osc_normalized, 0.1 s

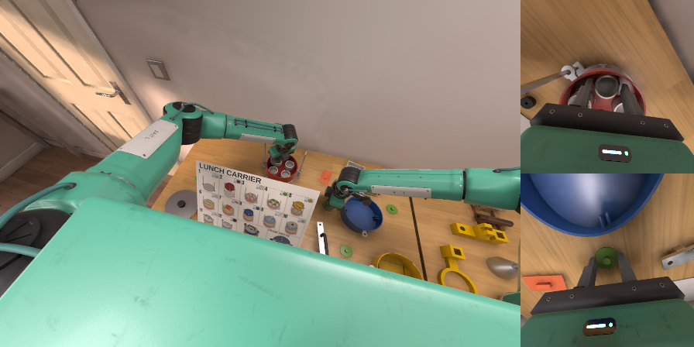R 490 -205 22, 0 0 -100, -99 14 0, 38. L 655 60 47, 16 13 -98, 61 -79 -1, 51. Base. Camera 125 16 739, 52 13 -84, 25 -97 0

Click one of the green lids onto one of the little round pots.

[0.000, 0.000, 0.000, 0.000, 0.005, 0.001, 0.31, 0.001, 0.001, 0.095, 0.007, 0.001, -0.014, 0.08, 0.000, 0.000, 0.000]
